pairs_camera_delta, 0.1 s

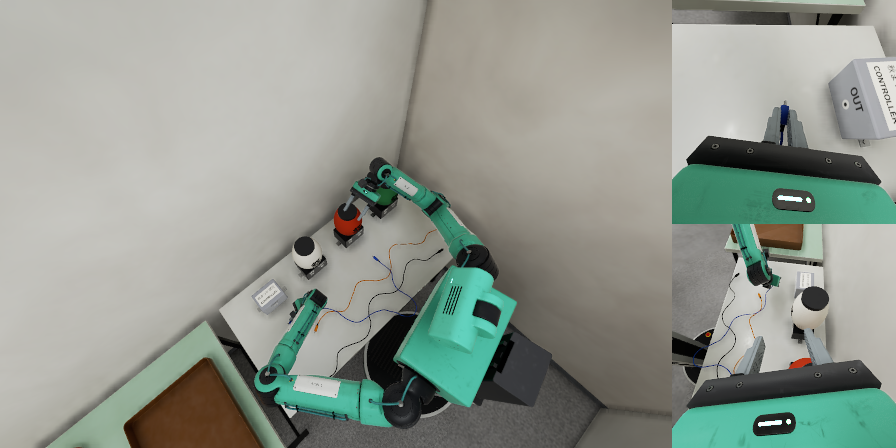R 69 -45 1182, -49 79 38, -80 -58 16, 58. L -197 444 1332, -56 61 56, -42 -79 44, 11. Base. Camera 2202, -7 -47 -88

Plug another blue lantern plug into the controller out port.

R: position x=+0 y=+0 z=+0 | L: position x=-5 y=-3 z=-8 rotation rx=+0.6 ry=+4.7 rz=+8.8 grip=-11 | base forward=+0 left=+0 turn_left=+0.0
